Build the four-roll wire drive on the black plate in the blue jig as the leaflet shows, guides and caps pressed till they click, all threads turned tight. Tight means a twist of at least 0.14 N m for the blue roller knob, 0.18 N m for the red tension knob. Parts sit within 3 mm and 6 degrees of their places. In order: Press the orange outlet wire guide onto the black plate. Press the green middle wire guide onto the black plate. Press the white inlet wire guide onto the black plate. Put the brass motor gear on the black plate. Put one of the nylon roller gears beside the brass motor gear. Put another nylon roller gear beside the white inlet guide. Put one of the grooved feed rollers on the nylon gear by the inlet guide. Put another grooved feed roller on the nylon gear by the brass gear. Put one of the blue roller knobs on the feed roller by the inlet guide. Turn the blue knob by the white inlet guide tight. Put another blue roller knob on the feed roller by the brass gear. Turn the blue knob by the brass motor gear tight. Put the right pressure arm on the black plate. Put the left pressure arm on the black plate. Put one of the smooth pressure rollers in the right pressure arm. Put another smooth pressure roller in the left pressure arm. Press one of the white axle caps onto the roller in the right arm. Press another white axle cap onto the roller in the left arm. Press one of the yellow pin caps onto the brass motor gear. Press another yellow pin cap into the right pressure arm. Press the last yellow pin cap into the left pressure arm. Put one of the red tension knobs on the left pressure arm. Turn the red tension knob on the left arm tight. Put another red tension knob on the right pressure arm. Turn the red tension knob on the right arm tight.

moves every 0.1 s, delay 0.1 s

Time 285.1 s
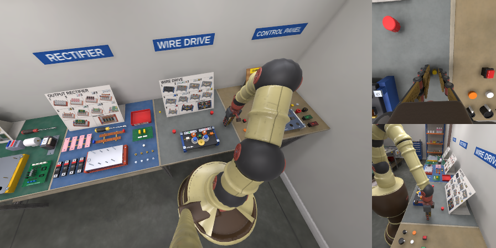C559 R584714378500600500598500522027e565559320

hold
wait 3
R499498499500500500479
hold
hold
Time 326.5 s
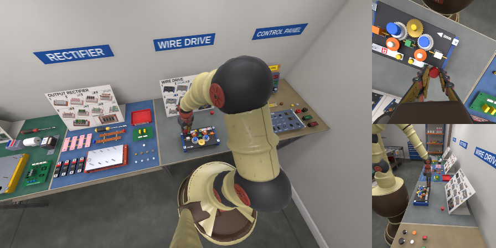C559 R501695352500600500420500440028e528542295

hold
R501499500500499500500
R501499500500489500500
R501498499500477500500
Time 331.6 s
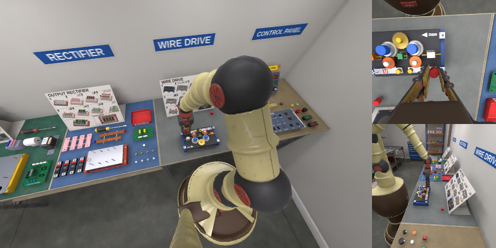C559 R501695352500600500402500479025e528542295

R501499499500511500500
R501499499500523500500
R501499499500537500500
R501499499500547500500
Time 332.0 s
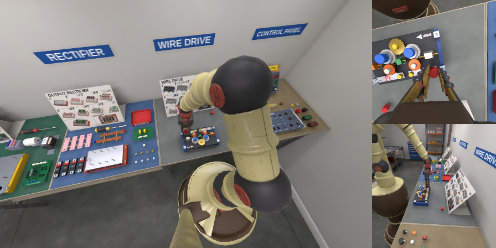C559 R501695352500600500400500501025e528542295

R501499499500551500500
R501499499500552500500
R501499499500553500500
R501499499500553500500
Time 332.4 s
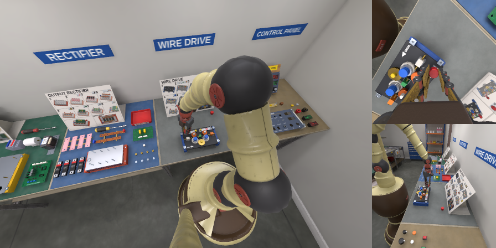C559 R501695352500600500427500569025e528542294

R501499499500553500500
R501499499500553500500
R501499499500553500500
R501499499500553500500
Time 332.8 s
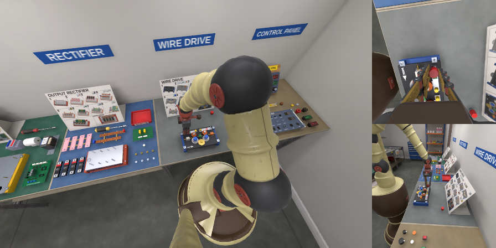C559 R501695352500600500496500600025e527542295

R501499498500553500500
R501499498500552500500
R501499498500552501500
R501499498500553501500
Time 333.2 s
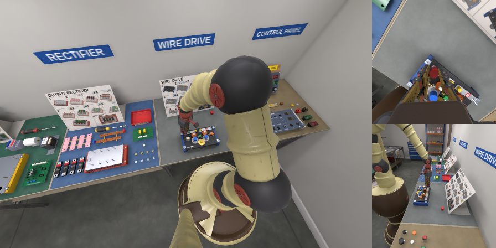C559 R501695352500600500566500575025e527542294

R501499498500553500500
R501499498500553500500
R500499498500553500500
R500499498500553500500
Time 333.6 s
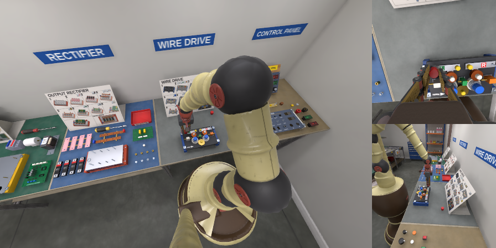C559 R501695352500600500600500507025e527542294

R500499499500553501500
R500499499500553501500
R500499499500553500500
R500499499500553501500
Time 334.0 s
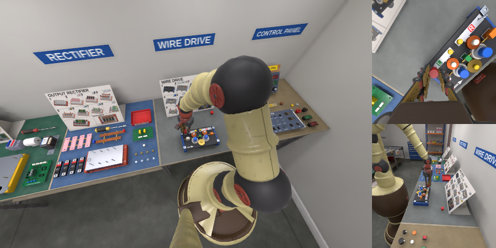C559 R501695352500600500576500436025e527542295

R500499499500552501500
R500499499500552500500
R500499499500553500500
R500499499500553501500
